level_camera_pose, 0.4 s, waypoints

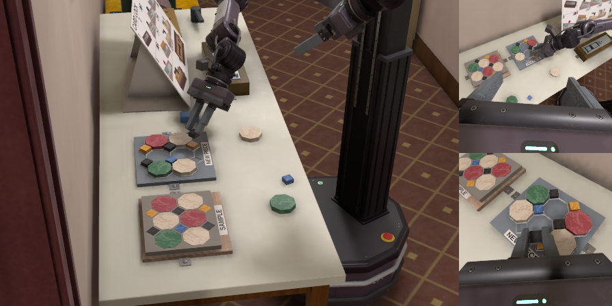R -87 991 1541, -43 69 -58, -81 0 59, 21. L 179 672 1405, -66 68 33, 44 -1 90, 110. Base. Camera 1920, 0 57 82, 100 0 0
R478748635457569442419500559021 L545668601434568533544499590110 B500500500

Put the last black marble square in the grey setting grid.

R480754622457568441420500560000
